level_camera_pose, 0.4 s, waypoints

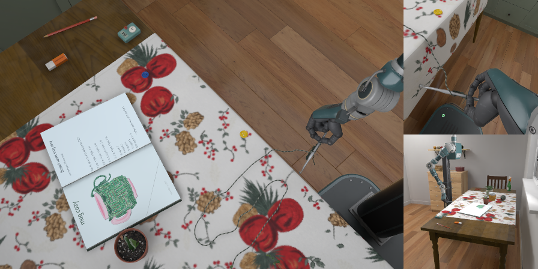R 291 978 378, -2 87 -50, -66 37 66, 0, tips 18 37 106, 20 52 109, 6 45 63, -10 43 56, -22 42 51. Camera 1669, -4 92 38, 100 4 0
R573744345498587450434537566000t500500500i500500500m500500500r500500500l500500500

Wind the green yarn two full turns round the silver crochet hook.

R572730344493583444433538564000t501507496i500492495
